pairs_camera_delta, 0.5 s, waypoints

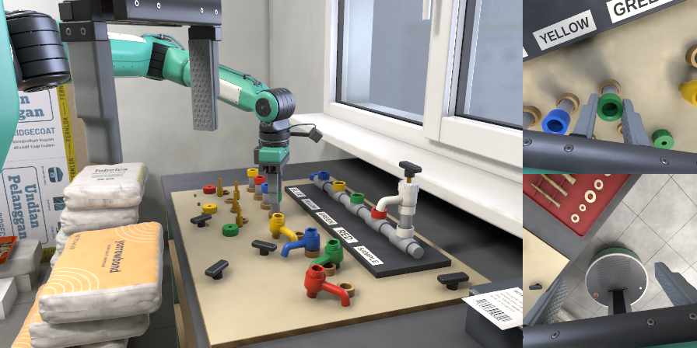R -73 -34 331, 1 96 28, -41 26 -87, 110. L 32 51 1024, 2 96 28, -24 28 -93, 29. Base. Camera 403, -2 -96 -28

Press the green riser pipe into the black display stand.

R: position x=+0 y=+0 z=+0 rotation rx=-0.1 ry=+0.0 rz=+0.0 | L: position x=+31 y=-53 z=-19 rotation rx=-0.2 ry=-6.5 rz=-1.8 grip=-28 | base forward=+0 left=+0 turn_left=+0.0
